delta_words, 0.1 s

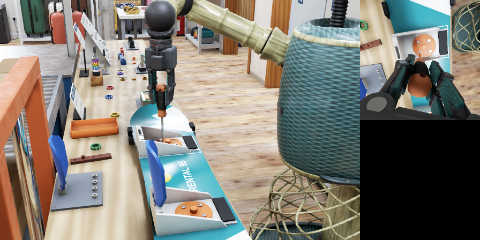R -51 380 1066, 1 100 0, 97 -1 -24, 31. Base. Camera 600, 0 39 92, 100 0 0

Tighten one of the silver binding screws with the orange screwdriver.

R down 5 tipaway 1 cw 26 close 9 B500500500
